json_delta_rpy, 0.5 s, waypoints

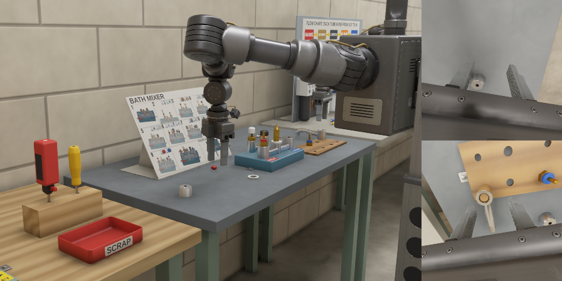R 541 -433 933, 0 0 -100, -17 99 0, 56. L 401 390 922, 1 0 -100, -98 19 -1, 56. Base. Camera -585 1430 1304, 68 -70 -22, -72 -70 1

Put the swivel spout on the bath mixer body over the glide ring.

{"right": {"position": {"x": 3.0, "y": -17.8, "z": -20.7}, "rotation": {"roll": -0.1, "pitch": -0.2, "yaw": -3.6}}, "left": {"position": {"x": -0.4, "y": -0.1, "z": -0.6}, "rotation": {"roll": -0.1, "pitch": 0.1, "yaw": -0.5}}, "base": {"forward": 0.2, "left": 0.0, "turn_left": 0.0}}
